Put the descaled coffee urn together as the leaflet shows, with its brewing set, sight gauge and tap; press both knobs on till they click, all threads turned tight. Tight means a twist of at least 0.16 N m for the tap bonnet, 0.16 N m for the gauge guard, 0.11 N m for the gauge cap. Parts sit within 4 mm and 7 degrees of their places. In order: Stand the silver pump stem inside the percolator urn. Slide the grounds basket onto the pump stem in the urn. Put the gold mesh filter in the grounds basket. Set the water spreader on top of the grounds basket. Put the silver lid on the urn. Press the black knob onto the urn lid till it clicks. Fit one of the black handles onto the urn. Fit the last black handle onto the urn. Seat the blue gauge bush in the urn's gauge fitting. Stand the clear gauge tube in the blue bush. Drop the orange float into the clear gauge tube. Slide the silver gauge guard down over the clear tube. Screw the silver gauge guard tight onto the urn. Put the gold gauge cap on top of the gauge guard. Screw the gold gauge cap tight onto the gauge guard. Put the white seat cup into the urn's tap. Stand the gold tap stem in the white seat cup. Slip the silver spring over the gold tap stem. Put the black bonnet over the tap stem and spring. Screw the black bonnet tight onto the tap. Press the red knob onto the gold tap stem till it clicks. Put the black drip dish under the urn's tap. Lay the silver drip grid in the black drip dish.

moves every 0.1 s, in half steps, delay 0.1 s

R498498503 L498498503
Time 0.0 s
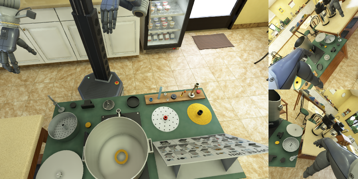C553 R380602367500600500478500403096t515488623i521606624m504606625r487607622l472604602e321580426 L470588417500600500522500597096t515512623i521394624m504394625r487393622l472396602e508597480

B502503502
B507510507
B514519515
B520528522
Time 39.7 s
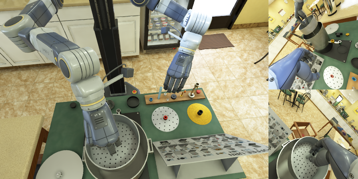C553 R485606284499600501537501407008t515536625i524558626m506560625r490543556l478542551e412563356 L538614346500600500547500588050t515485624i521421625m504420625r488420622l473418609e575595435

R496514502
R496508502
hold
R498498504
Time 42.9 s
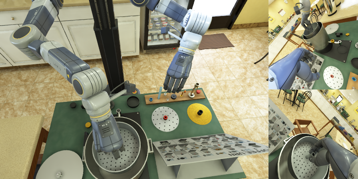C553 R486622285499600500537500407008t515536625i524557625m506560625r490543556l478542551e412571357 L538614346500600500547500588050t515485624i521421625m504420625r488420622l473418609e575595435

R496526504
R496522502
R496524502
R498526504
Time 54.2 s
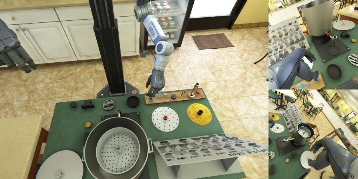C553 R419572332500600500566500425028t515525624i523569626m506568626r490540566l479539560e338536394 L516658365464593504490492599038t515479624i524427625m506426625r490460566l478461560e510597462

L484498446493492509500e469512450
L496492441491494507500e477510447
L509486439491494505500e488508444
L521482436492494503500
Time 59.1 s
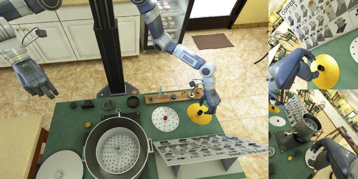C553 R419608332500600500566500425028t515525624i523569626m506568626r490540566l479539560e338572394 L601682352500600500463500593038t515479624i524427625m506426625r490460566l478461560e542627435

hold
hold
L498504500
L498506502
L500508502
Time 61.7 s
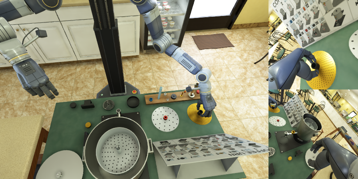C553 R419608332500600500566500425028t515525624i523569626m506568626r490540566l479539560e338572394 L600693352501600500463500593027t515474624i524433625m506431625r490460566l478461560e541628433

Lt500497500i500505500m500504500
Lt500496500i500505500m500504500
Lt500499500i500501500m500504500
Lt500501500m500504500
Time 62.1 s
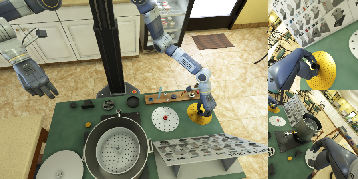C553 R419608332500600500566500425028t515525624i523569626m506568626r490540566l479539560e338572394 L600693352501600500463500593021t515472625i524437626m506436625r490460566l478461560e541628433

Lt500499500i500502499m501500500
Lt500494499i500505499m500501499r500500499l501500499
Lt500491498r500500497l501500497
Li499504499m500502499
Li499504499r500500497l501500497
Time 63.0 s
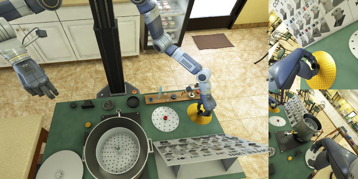C553 R419608332500600500566500425028t515525624i523569626m506568626r490540566l479539560e338572394 L600693352501600500463500593019t515471625i524438626m506437625r490460561l479461555e541628433

L500494502t502492498l500499499
L500486502i499505498r500499498l500499499
L500474502l500499499
L498464502r499499498l500499499
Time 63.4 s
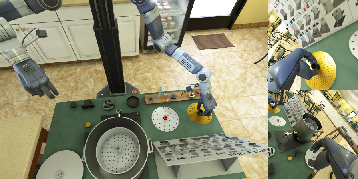C553 R419608332500600500566500425028t515525624i523569626m506568626r490540566l479539560e338572394 L600691352501600500463500593019t515471625i524438626m506437625r490459559l479459553e541628434

L500450502l500499499
L500438502
L500430502t501491498i499506499r500499499l500500499
L498424502
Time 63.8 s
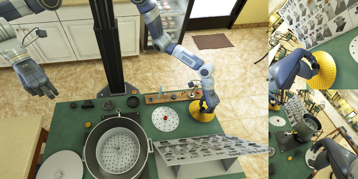C553 R419608332500600500566500425028t515525624i523569626m506568626r490540566l479539560e338572394 L600680352501600500463500593019t516471625i524438626m506437625r490458557l478458552e541628435

L496422500i499506498r500499499
L494422497e518490502
L488424495
L479424490
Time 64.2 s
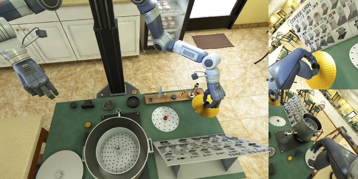C553 R419608332500600500566500425028t515525624i523569626m506568626r490540566l479539560e338572394 L599663352501600500463500593019t515471625i524438626m507437625r490457556l478459551e544627435

L464428482
L454430475
L443432468
L434434461
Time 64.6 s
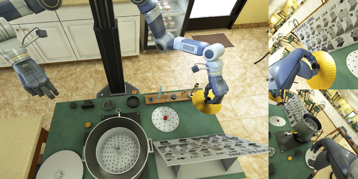C553 R419608332500600500566500425028t515525624i523569626m506568626r490540566l479539560e338572394 L593650348501600500463500593019t515471625i524438625m507437625r490457556l478459551e545626433

L426436458
L422438458e514484465
L418440455e516480461
L420440455
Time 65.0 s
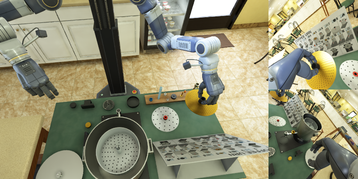C553 R419608332500600500566500425028t515525624i523569626m506568626r490540566l479539560e338572394 L575634337501600500463500593019t515471625i524438625m507437625r490457556l478459551e548622424

L420440455
L418442455
L417444453
L417448453t502491498
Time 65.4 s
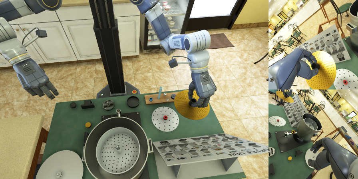C553 R419608332500600500566500425028t515525624i523569626m506568626r490540566l479539560e338572394 L557621327501600501463500593019t515471625i524438625m507437625r490457556l478459551e549616411

L415456453
L413464451e487462436
L411472450e480464440
L409482448e468468440
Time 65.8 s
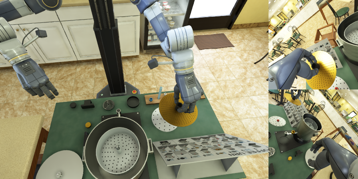C553 R419608332500600500566500425028t515525624i523569626m506568626r490540566l479539560e338572394 L540613317501600501463500593019t516471625i524438625m507437625r490457556l478459551e547610401

L407490448e460472443
L405494448498502502500e456470445
L407498448
L407500448
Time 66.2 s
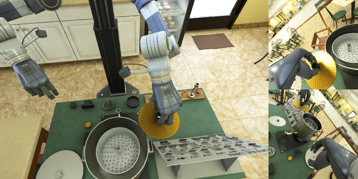C553 R419608332500600500566500425028t515525624i523569626m506568626r490540566l479539560e338572394 L517611303500600500463500593019t516471625i524438625m507437625r490457556l478459551e536601385

L407500448
L411502450
L420504455
L430504462
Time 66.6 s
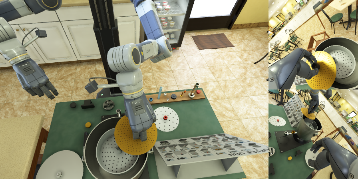C553 R419608332500600500566500425028t515525624i523569626m506568626r490540566l479539560e338572394 L497612292500600501464500593019t516471625i524438625m507437625r490457556l478459551e522594376

L445506470
L460508478
L475510487
L488508495
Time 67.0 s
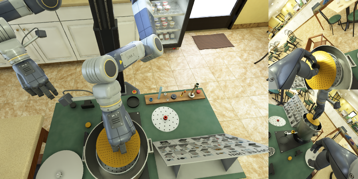C553 R419608332500600500566500425028t515525624i523569626m506568626r490540566l479539560e338572394 L486613285500600500463500593019t516471625i524438625m507437625r490457556l478459551e515590373

L496508498
L500506502
hold
hold
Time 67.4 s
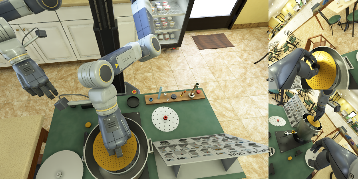C553 R419608332500600500566500425028t515525624i523569626m506568626r490540566l479539560e338572394 L484615284500600500463500593019t516471625i524438625m507437625r490457556l478459551e514590373

hold
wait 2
L506498503
hold
hold
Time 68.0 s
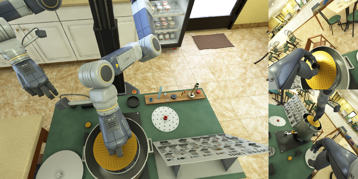C553 R419608332500600500566500425028t515525624i523569626m506568626r490540566l479539560e338572394 L485615284500600500463500593019t516471625i524438625m507437625r490457556l478459551e514591373

L502498504
hold
L502500504
L504506504
L506514503
L506518503500498500500e506500501
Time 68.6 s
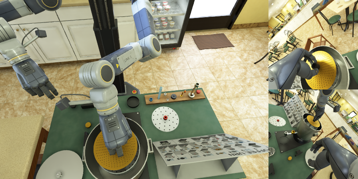C553 R419608332500600500566500425028t515525624i523569626m506568626r490540566l479539560e338572394 L485616284500600500464500593019t516471625i524438625m507437625r490457556l478459551e514592373

L506520505e506502501
L506520505500500500500
L504524504
L502526502
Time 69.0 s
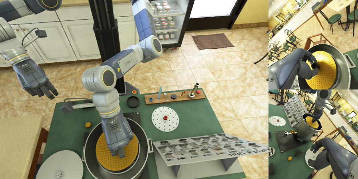C553 R419608332500600500566500425028t515525624i523569626m506568626r490540566l479539560e338572394 L486621284500600500463500593019t516471625i524438625m507437625r490457556l478459551e515593374

L502524502
L502518504
L502514504
L502510502
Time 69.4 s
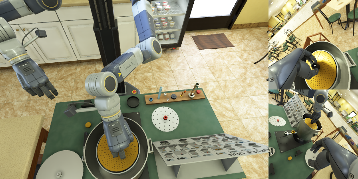C553 R419608332500600500566500425028t515525624i523569626m506568626r490540566l479539560e338572394 L486626285500600500463500593019t516471625i524438625m507437625r490457556l478459551e515595375

L502508502
hold
hold
hold
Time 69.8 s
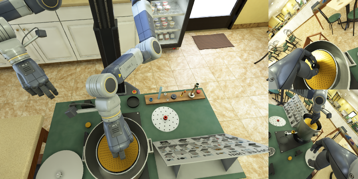C553 R419608332500600500566500425028t515525624i523569626m506568626r490540566l479539560e338572394 L485627284500600500463501593019t516471625i524438625m506437625r490457556l478459551e515596376

L504500500
L504498500
L504498500
L506498503
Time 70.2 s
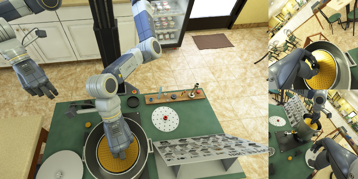C553 R419608332500600500566500425028t515525624i523569626m506568626r490540566l479539560e338572394 L486627284500600500463500593019t516471625i524438625m506437625r490457556l478459551e515595375

L506498505
L503498506
L501498508
hold
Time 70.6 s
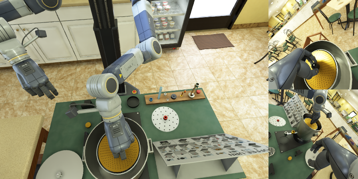C553 R419608332500600500566500425028t515525624i523569626m506568626r490540566l479539560e338572394 L486627284500600500463500593019t516471625i524438625m506437625r490457556l478459551e515596375

L498498504
hold
L498498500
hold
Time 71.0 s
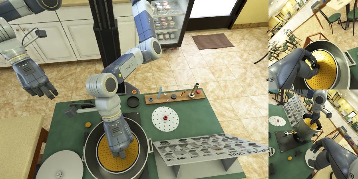C553 R419608332500600500566500425028t515525624i523569626m506568626r490540566l479539560e338572394 L486627285500600500463500593019t516471625i524438625m506437625r490457556l478459551e515596376

L502498500t502490497
L504498500
hold
L504498504
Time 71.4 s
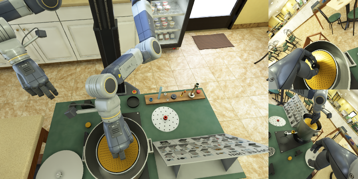C553 R419608332500600500566500425028t515525624i523569626m506568626r490540566l479539560e338572394 L486627284500600500463500593019t516471624i524438625m506437625r490457556l478459551e515595375

L504502504
L504506504
hold
hold
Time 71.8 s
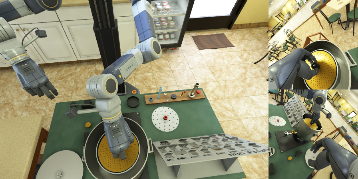C553 R419608332500600500566500425028t515525624i523569626m506568626r490540566l479539560e338572394 L486628284500600500463500593019t516471624i524438625m506437625r490457556l478459551e515596376

hold
L502508504
L502518504
L502524502
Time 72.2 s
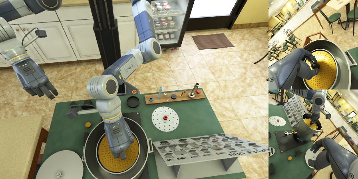C553 R419608332500600500566500425028t515525624i523569626m506568626r490540566l479539560e338572394 L486630285500600500463500593019t516471624i524438625m506437625r490457556l478459551e515597376

L502524502
L502524504
L502524504
L502524502
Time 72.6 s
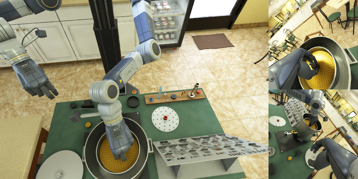C553 R419608332500600500566500425028t515525624i523569626m506568626r490540566l479539560e338572394 L486635284500600500463500593019t516471624i524438625m506437625r490457556l478459551e515599377

L502522502
L502516502
L502510504
L502504504
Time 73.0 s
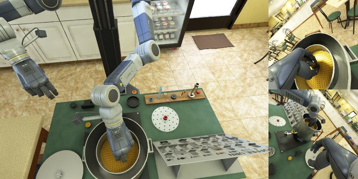C553 R419608332500600500566500425028t515525624i523569626m506568626r490540566l479539560e338572394 L486640284500600500463500593019t516471624i524438625m506437625r490457556l478459551e514600378

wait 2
Lt500495499i499503499m500501500
Lt500501500i500501500m500501500
Lt500502500i500499500m500499500
Lt500503500i500497500m500497500
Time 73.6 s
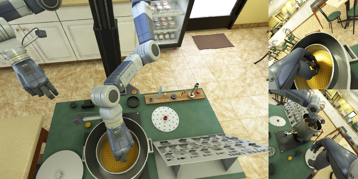C553 R419608332500600500566500425028t515525624i523569626m506568626r490540566l479539560e338572394 L486640285500600500463500593021t516472624i525437626m507437625r490457556l478459551e514601378

Lt500503500i500496500m500496500
Lt500506500i500491500m500492500r500501502l500500501
Lt499505500r500501504l500501504
Li499495500l500501503
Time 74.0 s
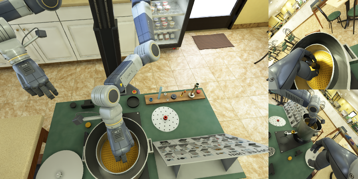C553 R419608332500600500566500425028t515525624i523569626m506568626r490540566l479539560e338572394 L486640285500600500463500593032t516477624i525430626m507430625r490458557l478459552e514601378

Lr500501506l501502505
Lr500501505
Lr500501505l501501504
Lr500500502
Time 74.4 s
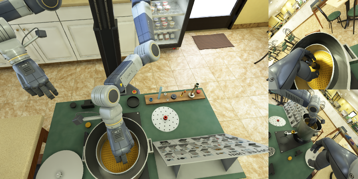C553 R419608332500600500566500425028t515525624i523569626m506568626r490540566l479539560e338572394 L486640285500600500463500593037t515479624i524427626m507428625r490459563l478461557e514601378

Lr500500501
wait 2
L502494502
L502486502
L502474502
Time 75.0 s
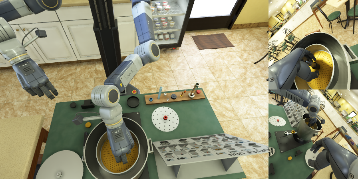C553 R419608332500600500566500425028t515525624i523569626m506568626r490540566l479539560e338572394 L486639284500600500463500593037t515479624i524427626m507428625r490460566l479461559e514600378

L502462502
L502450502
L504440504
L507432509
